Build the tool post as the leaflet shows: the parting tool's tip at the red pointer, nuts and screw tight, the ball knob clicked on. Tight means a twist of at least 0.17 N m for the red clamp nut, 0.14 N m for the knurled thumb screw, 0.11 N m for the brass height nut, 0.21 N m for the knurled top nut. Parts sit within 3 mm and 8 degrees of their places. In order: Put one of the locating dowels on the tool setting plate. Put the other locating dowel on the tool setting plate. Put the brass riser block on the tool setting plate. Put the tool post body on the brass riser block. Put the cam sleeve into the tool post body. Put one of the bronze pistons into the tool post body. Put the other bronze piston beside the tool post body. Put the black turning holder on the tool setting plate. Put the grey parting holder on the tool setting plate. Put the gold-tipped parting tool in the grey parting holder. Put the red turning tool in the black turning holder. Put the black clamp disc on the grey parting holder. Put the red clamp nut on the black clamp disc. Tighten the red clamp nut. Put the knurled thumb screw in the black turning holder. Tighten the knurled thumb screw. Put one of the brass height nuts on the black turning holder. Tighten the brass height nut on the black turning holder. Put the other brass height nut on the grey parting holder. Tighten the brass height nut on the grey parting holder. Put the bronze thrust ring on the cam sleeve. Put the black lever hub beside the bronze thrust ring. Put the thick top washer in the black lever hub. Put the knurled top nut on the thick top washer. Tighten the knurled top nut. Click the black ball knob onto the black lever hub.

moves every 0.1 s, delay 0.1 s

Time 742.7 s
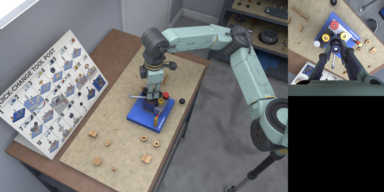C553 R509688400500600499520500402027e588655434

R500500500500545500500e507482496
R500500500500554500500
R501500500500555500500
R501500500500555500500
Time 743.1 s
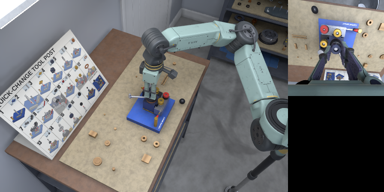C553 R509688400500600500456500410027e590649433

R501500500500555499500
R501500500500556499500e503489496
R501500500500555500500e502493497
R500500500500555500500e499500500
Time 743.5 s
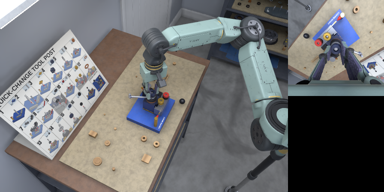C553 R509688400500600500404500472027e593642431

R500500500500555499500e499501500
R500500500500555500500e499501500
R500500499500555500500e500498499
R500500499500557500500e499500500
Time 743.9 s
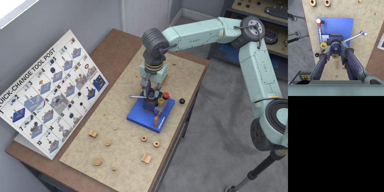C553 R509688400500600500415500553027e593641431

R500500499500555500500e498503501
R500500500499555500500e499501500
R500500500500556500500e500500500
R500500500500556500500e500498499
